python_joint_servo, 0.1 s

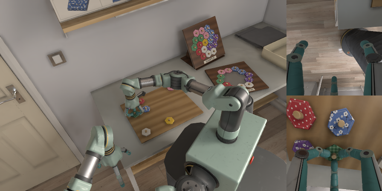R joints 80 18 -77 70 -143 118 56, 597 -104 818, 0 0 -100, -70 72 0, 23, tips 0 -20 132, 17 10 132, -17 10 132. L joints 96 56 -75 127 -122 131 -64, 375 254 958, 0 0 -100, 0 -100 0, 142, tips 0 82 147, 71 -41 147, -71 -41 147. Torso joints 266. Base. Camera -57 435 1781, 51 -50 -70, -78 -61 -14
right.servo_j([1.393, 0.308, -1.339, 1.218, -2.488, 2.059, 0.984])
right.gripper.move(0.023)
right.move_thumb(0.000, -0.020, 0.132)
right.move_index(0.017, 0.010, 0.132)
right.move_middle(-0.017, 0.010, 0.132)
left.servo_j([1.676, 0.973, -1.304, 2.221, -2.133, 2.278, -1.110])
left.gripper.move(0.142)
left.move_thumb(0.000, 0.082, 0.147)
left.move_index(0.071, -0.041, 0.147)
left.move_middle(-0.071, -0.041, 0.147)
torso.move(0.266)
base.move(0.000, 0.000, 0.000)

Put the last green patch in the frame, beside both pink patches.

right.gripper.move(0.018)
right.move_thumb(0.000, -0.016, 0.132)
right.move_index(0.014, 0.008, 0.132)
right.move_middle(-0.014, 0.008, 0.132)
